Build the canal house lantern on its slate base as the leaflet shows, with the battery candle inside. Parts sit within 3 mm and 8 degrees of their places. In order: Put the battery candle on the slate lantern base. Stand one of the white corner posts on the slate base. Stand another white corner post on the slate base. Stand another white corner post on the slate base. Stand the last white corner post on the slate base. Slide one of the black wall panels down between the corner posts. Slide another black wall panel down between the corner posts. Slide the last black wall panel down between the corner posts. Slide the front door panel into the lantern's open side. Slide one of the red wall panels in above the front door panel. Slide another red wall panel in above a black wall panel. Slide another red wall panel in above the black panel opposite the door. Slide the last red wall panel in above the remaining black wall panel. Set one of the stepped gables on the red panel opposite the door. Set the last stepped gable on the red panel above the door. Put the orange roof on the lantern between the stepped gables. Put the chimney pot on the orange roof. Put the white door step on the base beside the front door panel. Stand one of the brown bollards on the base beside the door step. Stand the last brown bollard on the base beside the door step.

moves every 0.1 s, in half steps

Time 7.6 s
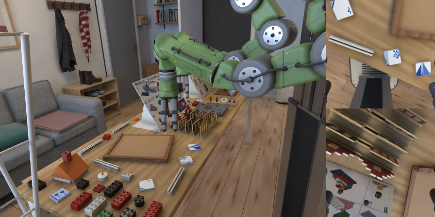C519 R520578528500600500493500400126t518426647i518574647m482574647r482426647e573536476 L501578437500600500507500600126t518574647i518426647m482426647r482574647e556531386

R501498499 L501498499
E509499
E531497
L503500497 E564494
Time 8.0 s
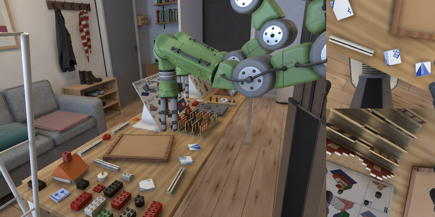C519 R520578528500600500493500400126t518426647i518574647m482574647r482426647e573536476 L501577438500600500507500600126t518574647i518426647m482426647r482574647e556531387

E598491
E624489
E640487
E642487
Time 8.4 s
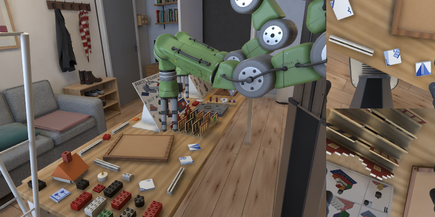C519 R520578528500600500493500400126t518426647i518574647m482574647r482426647e573536476 L501578437500600500507500600126t518574647i518426647m482426647r482574647e556531387

E631488
E607490
E573493
hold
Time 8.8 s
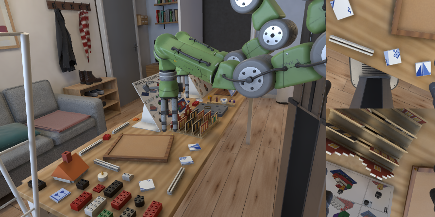C519 R520578528500600500493500400126t518426647i518574647m482574647r482426647e573536476 L501578437500600500507500600126t518574647i518426647m482426647r482574647e556531387

hold
hold
hold
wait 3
R503504497 L501504498
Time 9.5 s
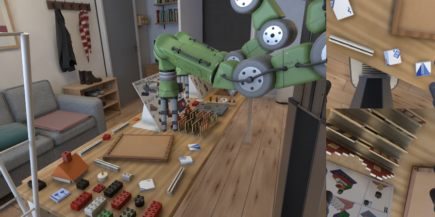C519 R520578528500600500493500400126t518426647i518574647m482574647r482426647e573536476 L501578437500600500507500600126t518574647i518426647m482426647r482574647e556531387

R503516497e500518500 L501516498e500518500
R501534498e500534500 L503534499e500534500
R501546498e500544500 L503546499e501544498
R503544499e500546500 L501546498e500546500
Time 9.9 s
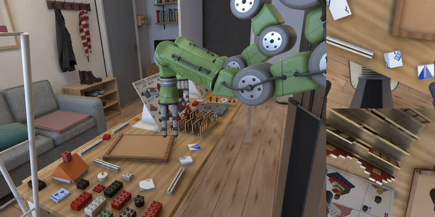C519 R520585528500600500493500400126t518426647i518574647m482574647r482426647e573542476 L501584438500600500507500600126t518574647i518426647m482426647r482574647e556537387

R503538499e500542500 L501538498e500542500
R503522499e500528500 L503522499e500530500
hold
hold
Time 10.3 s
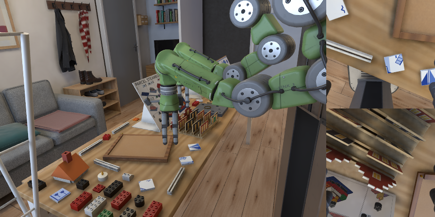C519 R520590528500600500493500400126t518426647i518574647m482574647r482426647e573548476 L501590438500600500507500600126t518574647i518426647m482426647r482574647e556543387

hold
R501500498
hold
B500500498
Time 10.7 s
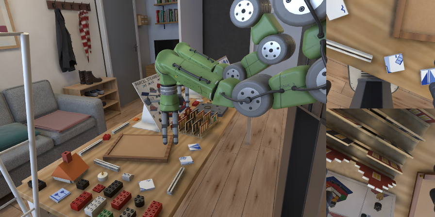C519 R520590528500600500493500400126t518426647i518574647m482574647r482426647e573548476 L501590438500600500507500600126t518574647i518426647m482426647r482574647e556543387

B502500493
B504499485
B506498477
B507497468
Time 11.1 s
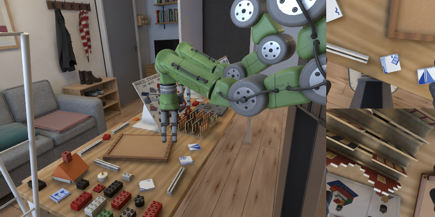C519 R523590531500600500489500401126t518426647i518574647m482574647r482426647e574548478 L500590442500600500511500599126t518574647i518426647m482426647r482574647e554543389

B509497460
B511497453
B512496447
B514495440
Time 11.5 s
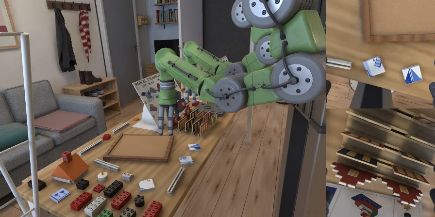C519 R535590542500600500475500403126t518426647i518574647m482574647r482426647e578548482 L500590457500600500525500597126t518574647i518426647m482426647r482574647e545543397

B515495434
B516495429
B517494425
B518493422
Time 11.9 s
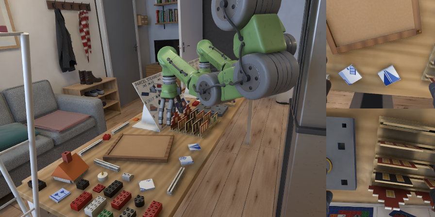C519 R555590555500600500456500410126t518426647i518574647m482574647r482426647e585548487 L503590479500600500544500590126t518574647i518426647m482426647r482574647e535543411

B518493420
B519493418
B519493417
B519493417
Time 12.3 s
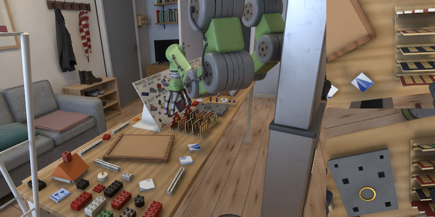C519 R582590565500600500435500424126t518426647i518574647m482574647r482426647e594548492 L513590504500600500565500576126t518574647i518426647m482426647r482574647e527543430

B519493418
B518494420
B517494422
B517494426
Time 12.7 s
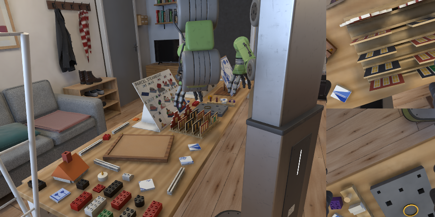C519 R610590568500600500419500442126t518426647i518574647m482574647r482426647e604548494 L528590525500600500581500558126t518574647i518426647m482426647r482574647e525543450

B516494431
B515495436
B513496442
B512496448
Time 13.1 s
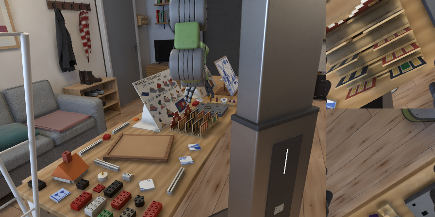C519 R633590565500600499409500459126t518426647i518574647m482574647r482426647e613548494 L544590540500600500591500541126t518574647i518426647m482426647r482574647e526543466

B510497455
B509497462
B507498470
B505498479
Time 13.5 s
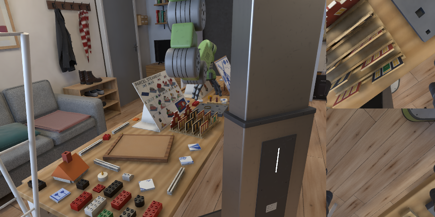C519 R646590562500600500405500470126t518426647i518574647m482574647r482426647e618548493 L555590546500600500595500530126t518574647i518426647m482426647r482574647e528543476

B503499487
hold
hold
R498498499 L496498499502500501500t500499500i500501500m500501500r500499500 B500500500
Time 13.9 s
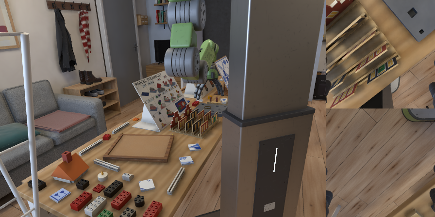C519 R648590561500600500404500472126t518426647i518574647m482574647r482426647e618548493 L557590548500600500596500528126t518574647i518426647m482426647r482574647e529543478

R504500508t500506500i500494500m500494500r500506500 L482498514509500507500t500494500i500506500m500506500r500494500
R512500520500502500500t500512500i500489500m500489500r500511500 L464494536518500516500t500488500i500512500m500512500r500488500
R531502525502506501500t500511500i500489500m500489500r500511500 L435484566532498530500t500489500i500512500m500512500r500488500
R545506520500512503500t500509499i500489499m500489499r500511499 L413466592547498544500t500491500i500511500m500511500r500489500
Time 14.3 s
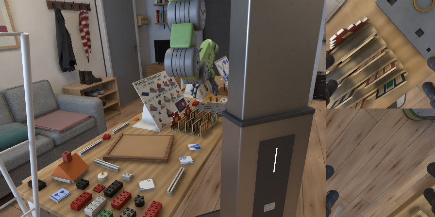C519 R652591564499600500403499474111t518437647i518564647m482564647r482436647e621548497 L549588556487598513595508529110t518563647i518437647m482437647r482563647e529544478

R553520506501524511500t500506500i500489500m500489500r500511500 L399438609559502554500t500494500i500511500m500511500r500489500
R554540489504536521500t500505500i500489500m500489500r500511500 L395410618565506559500t500495500i500511500m500511500r500489500
R544562473508548532500t500506500i500488500m500488500r500512500 L395378618571508561500t500495500i500511500m500511500r500489500
R530578462513556541500t500507500i500489500m500489500r500511500 L398356611573510562500t500493500i500511500m500511500r500489500
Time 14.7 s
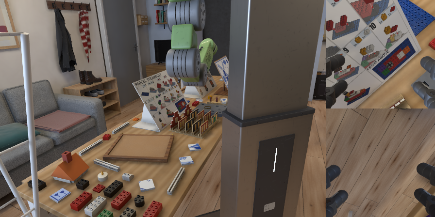C519 R662599564484599504401484499091t518444647i518551647m482551647r482449647e626549500 L526570582453570553588532536090t518556647i518449647m482449647r482551647e529547479

R511584463519562548500t500508500i500489500m500489500r500511500 L404336600572514564500t500492500i500511500m500511500r500489500
R496582469519566550500t500508500i500488500m500488500r500512500 L410324589569518564500t500492500i500511500m500511500r500489500
R485576480520568552500t500508500i500488500m500488500r500512500 L419324574563524565500t500491500i500512500m500512500r500488500
R479568491522568553500t500509500i500488500m500488500r500512500 L427336557557528563500t500491500i500512500m500512500r500488500
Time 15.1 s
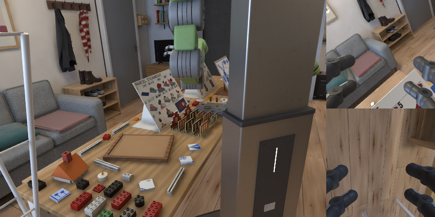C519 R662617558457584531424447538068t518454647i518537647m482537647r482463647e627555494 L506532603442512581574550545068t518546647i518462647m482462647r482538647e526551481

R470560502522568553500t500509500i500488500m500488500r500512500 L433366539544532557500t500491500i500505500m500505500r500495500
R464556510520568552500t500511500i500489500m500489500r500511500 L435396525532532553500t500490500i500505500m500505500r500495500
R456556517518566552500t500512500i500494500m500494500r500506500 L431428510520532546500t500489500
R450556519515564555500t500512500i500496500m500496500r500504500 L426452498511530541500t500494499i500512498m500512498r500488498
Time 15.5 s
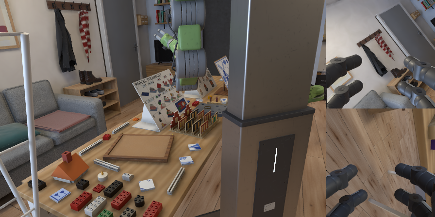C519 R655629562452558566476419554043t518466647i518525647m482525647r482475647e622561488 L493509610466474590562566543048t518534647i518470647m482470647r482531647e519550481

R457548512510552546500t500502499i500497499m500497499r500503499 L430474483505524532500t500498500i500501500m500501500r500498500
R469538504504540534500t500506498i500487496m500487496r500513496 L439488475500516523500t500496499i500503499m500503499r500496499
R474534500502534530500t500503500i500499500m500499500r500501500 L446498475495512519500t500498500i500496500m500496500r500504500e485440480
R474538497501536531500e488508493 L444506474492512519500t500498500r500503500e481492492
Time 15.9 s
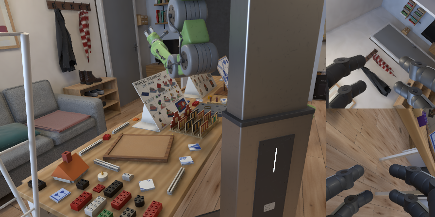C519 R648638564463542583519416551027t518474646i518517645m482517645r482483645e617564486 L480505607484468593553577535039t518529646i518474646m482474646r482526646e514535475

R469556488498548539500t500503501e467512484 L417530457480514522500e476508489
R464572474491560547500e474512487 L385552433469512527500e468514482
R462578460487560549500e485500493 L363578402457508525500e466530478
R466572456486552540500e495492496 L359594379450502522500e466536478
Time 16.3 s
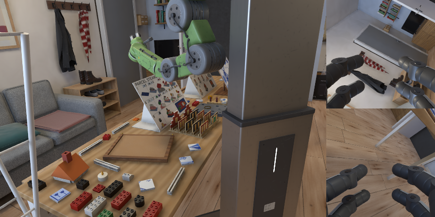C519 R641652560484537591563432538030t518477647i518522647m482522647r482478647e613565484 L458516593496487599540591513041t518529647i518471646m482471646r482528646e508539472

R474556462488536529500 L365606361445494515500e471530475
R484534475492522517500 L375606351443488508500e477510474
R494516488495512509500 L387606340442484503500
L400600330443482501500
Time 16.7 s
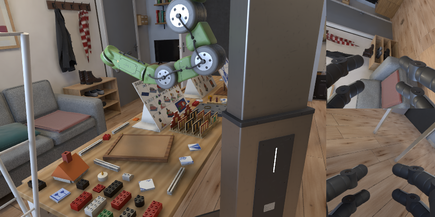C519 R637661554496542591579445528030t518477647i518522647m482522647r482478647e610565482 L429541561489528595534591477042t518529647i518471646m482471646r482529646e503542466

L417596320445480495500
L432594312446476491500
L448590304446474488500
L462588299448472485500
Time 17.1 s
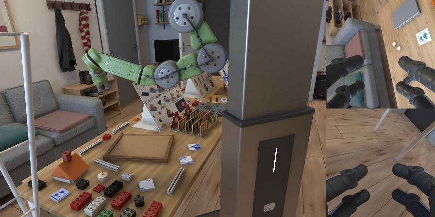C519 R638661554496542591579446528029t518477647i518522647m482522647r482478647e610565482 L413563520477563574545574451042t518529647i518471646m482471646r482529646e502540460

L479584297451470482500
L497582297452470477500
L517578297454470474500
L537578298458468472500
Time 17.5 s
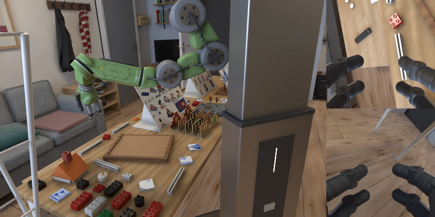C519 R638661554496542591579445528029t518477647i518522647m482522647r482478647e610565482 L412582474477587542568546442042t518529647i518471646m482471646r482529646e502539455

L557580308461468469500
L568580329463472469500
L567574372473480473500
L555566416480488480500
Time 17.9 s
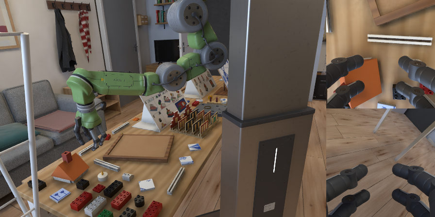C519 R638661554496542591579445528029t518477647i518522647m482522647r482478647e610565482 L425599437491598516586516451042t518529647i518471646m482471646r482529646e504541451

L536556457486494486500
L520546480486500492500
L515530481487502494500
L511516476485500496500
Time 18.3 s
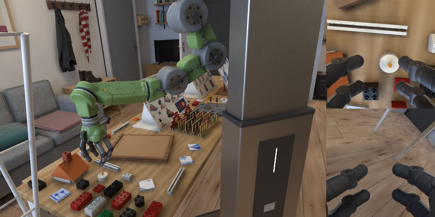C519 R638661554496542591579445528029t518477647i518522647m482522647r482478647e610565482 L432609428499600506588504452042t518529647i518471646m482471646r482529646e504544451

L507518478487500497500
L504522488
L502516497
L500506500
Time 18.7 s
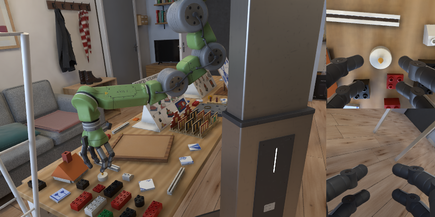C519 R638661554496542591579445528029t518477647i518522647m482522647r482478647e610565482 L433613425500600501588500452042t518529647i518471646m482471646r482529646e504546451

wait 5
L502498501
hold
hold
hold
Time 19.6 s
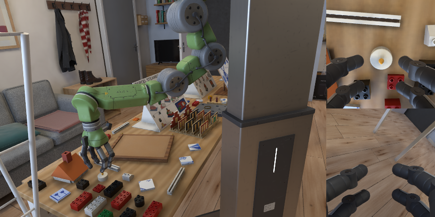C519 R638661554496542591579445528029t518477647i518522647m482522647r482478647e610565482 L433613425500600501588500452042t518529647i518471646m482471646r482529646e505546451

L503508500
L503520500
L502528501
L500532503
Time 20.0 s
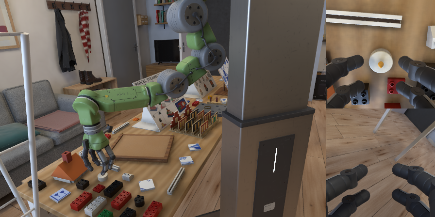C519 R638661554496542591579445528029t518477647i518522647m482522647r482478647e610565482 L433617425500600501588500452042t518529647i518471646m482471646r482529646e505547451

L503532502
L502526501
L502520501
L503516500
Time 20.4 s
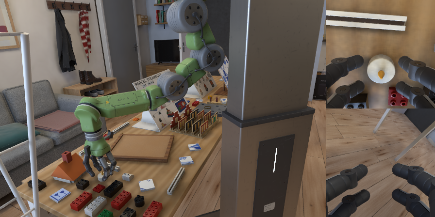C519 R638661554496542591579445528029t518477647i518522647m482522647r482478647e610565482 L433623425501600501588500452042t518529647i518471646m482471646r482529646e504550451

L500508500499500502500
hold
hold
Lt500497500i500502500m500502500r500498500
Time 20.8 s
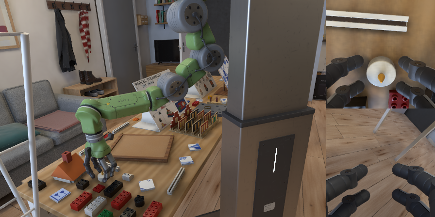C519 R638661554496542591579445528029t518477647i518522647m482522647r482478647e610565482 L433625425500600500588500452041t518529647i518471646m482471646r482529646e504550451

Lt500492500i500507500m500507500r500492500
Lt500488500i500511500m500511500r500489500
Lt500488500i500511500m500511500r500489500
Lt500495500i500510500m500510500r500495500
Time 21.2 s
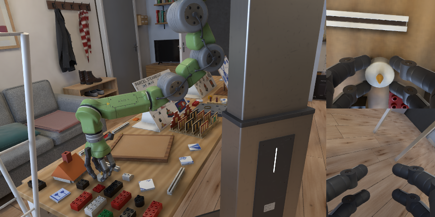C519 R638661554496542591579445528029t518477647i518522647m482522647r482478647e610565482 L433625425500600500588500452019t518517647i518481646m482481646r482518646e504550451

Lt500496500i500504500m500504500r500495500
Lt500498499m500501499r500498499
Lt500492497i500506497m500506497r500491497
Lt500489495i500513494m500514494r500485494
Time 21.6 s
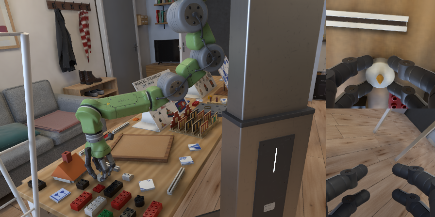C519 R638661554496542591579445528029t518477647i518522647m482522647r482478647e610565482 L433625425500600500588500452015t519515646i518483646m482483646r482516646e504550451

Lt500488496i500516494m500516494r500484494
Lt500491496m500516494
Lt499492497i500512495
Lr500485494
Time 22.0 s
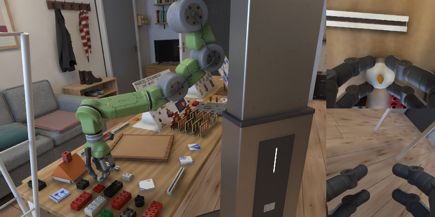C519 R638661554496542591579445528029t518477647i518522647m482522647r482478647e610565482 L433625425500600500588500452010t519512645i518486645m482484646r482515646e504550451

Lt499493497
hold
L503496500
L503482500
L502468501
